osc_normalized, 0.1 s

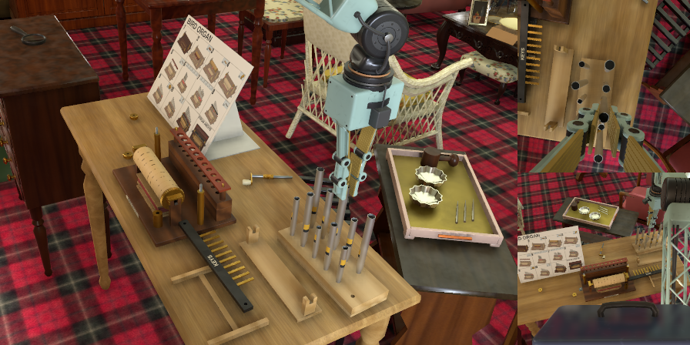R 954 -321 985, 0 0 -100, 100 2 0, 16. Camera 295 -1013 1648, 44 69 -57, 86 -50 7

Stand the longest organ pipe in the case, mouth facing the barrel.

[0.000, 0.000, 0.075, 0.000, 0.000, 0.000, 0.86]
